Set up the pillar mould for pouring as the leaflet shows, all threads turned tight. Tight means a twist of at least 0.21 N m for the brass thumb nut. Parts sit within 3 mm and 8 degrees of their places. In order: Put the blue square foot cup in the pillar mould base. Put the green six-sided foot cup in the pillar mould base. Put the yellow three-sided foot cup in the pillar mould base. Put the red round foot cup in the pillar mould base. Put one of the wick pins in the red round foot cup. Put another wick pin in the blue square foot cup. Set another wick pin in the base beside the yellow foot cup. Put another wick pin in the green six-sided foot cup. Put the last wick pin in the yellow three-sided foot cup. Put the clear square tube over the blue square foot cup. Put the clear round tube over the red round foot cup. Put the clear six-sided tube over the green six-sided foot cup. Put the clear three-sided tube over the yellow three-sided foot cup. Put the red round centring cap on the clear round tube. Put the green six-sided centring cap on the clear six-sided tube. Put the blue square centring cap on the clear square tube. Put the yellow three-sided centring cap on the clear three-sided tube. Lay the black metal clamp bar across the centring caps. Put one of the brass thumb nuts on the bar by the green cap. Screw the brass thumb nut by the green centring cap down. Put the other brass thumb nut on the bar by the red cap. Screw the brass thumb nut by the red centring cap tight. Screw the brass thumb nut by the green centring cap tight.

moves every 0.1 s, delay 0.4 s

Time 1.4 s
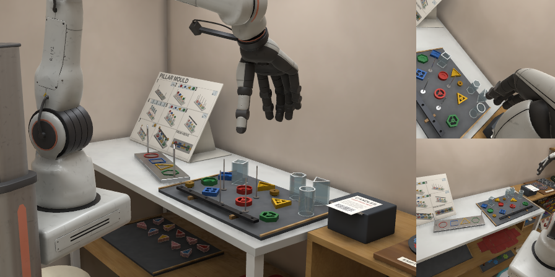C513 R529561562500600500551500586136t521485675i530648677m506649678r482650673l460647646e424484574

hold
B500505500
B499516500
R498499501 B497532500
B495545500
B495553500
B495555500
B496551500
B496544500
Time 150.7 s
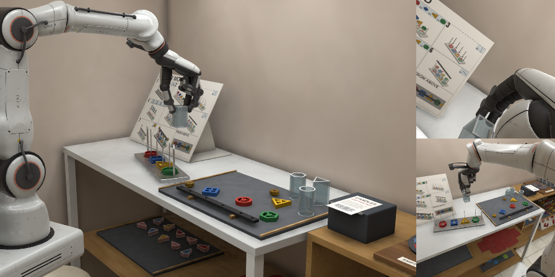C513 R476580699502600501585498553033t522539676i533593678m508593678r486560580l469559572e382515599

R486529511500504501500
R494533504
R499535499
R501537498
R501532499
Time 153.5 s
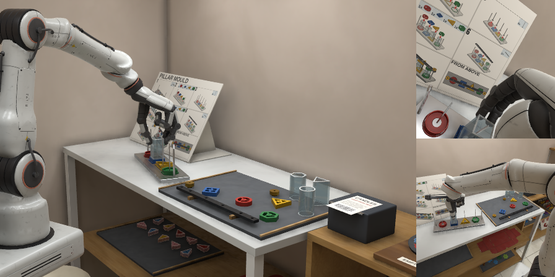C513 R459610714501600503593498536033t522539676i533593678m509592678r485561579l469559572e385516608

R499503500500500499500
hold
hold
hold
hold
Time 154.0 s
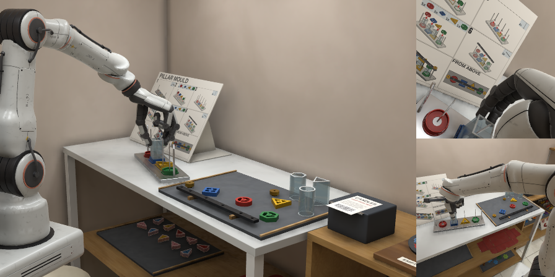C513 R459611714505600502593495536033t522539676i533592678m509592678r485561579l469559572e385516608

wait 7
R500499499t500506499i500497499m500497499
R500498499t500501500i500499500m500499500
Rt500499500i500501500m500501500l500500501
R500497499t500499500i500502500m500502500l500500501
R500496499t500498500i500503500m500502500l501500500
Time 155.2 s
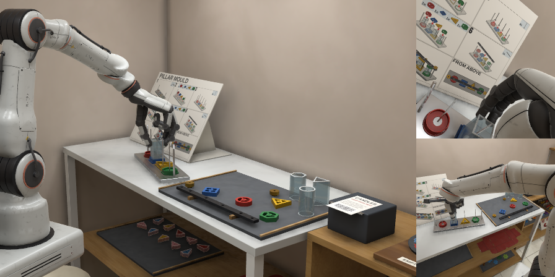C513 R459612714505600502593494536033t522539676i533593678m509592678r485561579l469559572e385516608

R500493499t500498500i500503500m500503500l501500500
R500485500t500493500i500508500m500508500r500498503l501498503
R501475498t500488500i500512500m500513500r500499505l500499504
R508468490t500490500i500511500m500511500r501496507l501497507
R517466480500501500500r500498508l501499504
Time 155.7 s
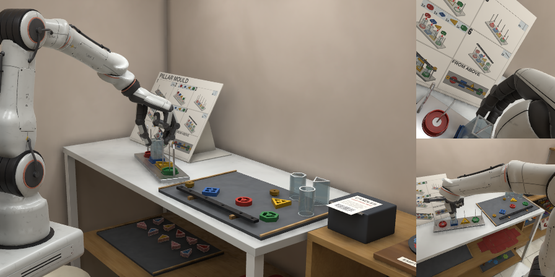C513 R459610714505600502593494536038t521536677i534595678m509595678r485561579l469559573e385516608

R526474471500502501500r500500506
R532485464500502501500m500501500r500500506l501500502
R536493460500503500500r500500503l500500502
R535497461500503500500r500500503l500500502
R535499460499503500500r500500502l500500502
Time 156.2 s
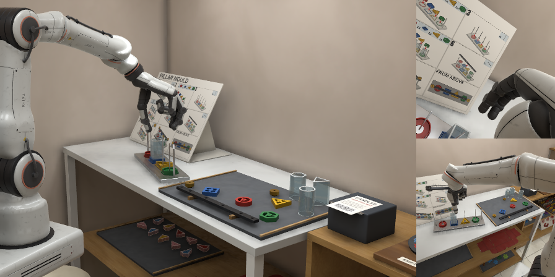C513 R463596709505600502593494535062t521525677i534608678m509608678r486557588l469557579e383515603

R535499461499503499500l501500502
R534499462499503499500l501500502
R535499461l501499502
R535499461500503499500
R536500460
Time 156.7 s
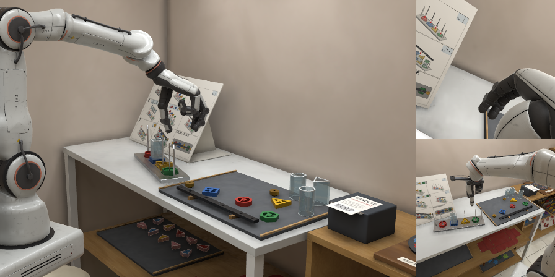C513 R482593687504600502595496531063t521524677i534609678m509609678r486557593l469556582e380514597

R534500462499503499500
R535499461499503500500
R534499462499503500500
R535499461499503499500
R535500461500503499500
